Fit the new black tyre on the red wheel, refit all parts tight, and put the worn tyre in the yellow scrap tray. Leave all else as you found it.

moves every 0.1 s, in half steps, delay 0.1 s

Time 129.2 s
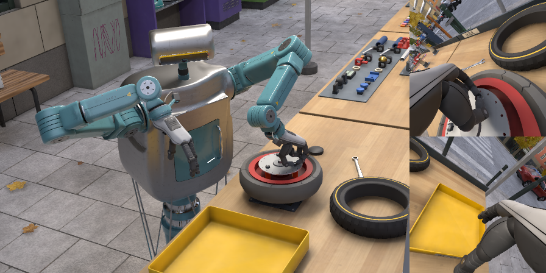C525 R470680597500600500561500421096t515488623i521606624m504606625e384651609 L555717648500600500408500462003t518466606i518441609m507455563e562640697

L503500499500616500500t500503500i500498499
L503500499500620500500t500504500i500497499e557496584
L503500499500620500500
L501500498500618500500t500501500i500497500m500501502e560516602
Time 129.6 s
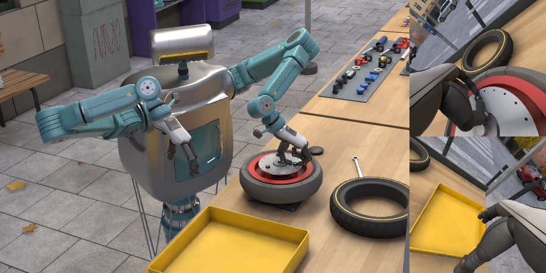C525 R470680597500600500561500421096t515488623i521606624m504606625e384651610 L555717647500600500410500543007t518469606i518438608m507455563e574639714

L500502500500614500500
L501500498499610502500m500501504
L504500497499598502500m500500506e529530567
L504500497499582502500m500500506
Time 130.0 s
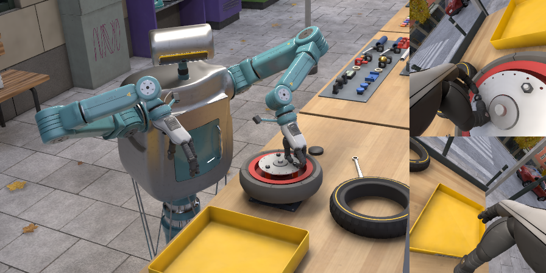C525 R470680597500600500561500421096t515488623i521606624m504606625e384651610 L555717647500600501471500596009t518470606i518436608m507457566e583645732

L502500496500574500500m500500506e519536527
L500500496500572500500m500500504e526564515
L501500498500574500500e527576506
L501500498500576500500m499500502e522582494
